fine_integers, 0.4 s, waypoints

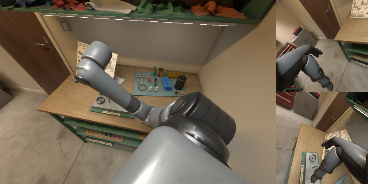R 505 -184 260, 0 0 -100, 100 0 0, 96, tips 17 -13 122, 29 106 123, 6 107 125, -13 40 67. L 542 272 254, 0 0 -100, -100 0 0, 96, tips 17 13 122, 29 -106 123, 6 -107 125, -18 -107 121. Base. Head -48 48. Camera 103 -59 624, 45 -50 -74, -74 -67 0
50507,-18418,26015,-22213,-22215,6,9600,1682,-1299,12183,2906,10595,12350,560,10699,12461,-1310,4015,6670,54167,27238,25413,22209,-22204,-7,9600,1693,1269,12195,2906,-10600,12348,560,-10691,12459,-1799,-10702,12099,0,0,0,-8386,8386

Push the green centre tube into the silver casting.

50357,-21243,25515,-22214,-22215,4,7650,1687,245,12323,2786,9303,12410,560,9354,12460,-1299,4016,6659,54164,27313,25499,22210,-22206,-6,9600,1693,1269,12195,2906,-10600,12348,560,-10691,12459,-1799,-10702,12099,-1,0,-8,-8319,8391
